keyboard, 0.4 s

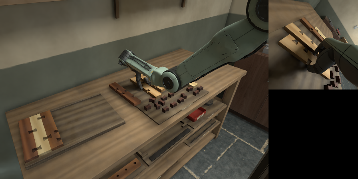R 70 615 957, 12 98 -12, 81 -3 59, 28, tips 20 23 149, 20 88 150, 8 53 88, -13 49 79. Base. Camera 649, 0 56 83, 100 0 0

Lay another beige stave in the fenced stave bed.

> d1 r7 x16 thumb 0 9 -2 index 1 -7 -1 middle 0 0 -4 ring 0 0 -3
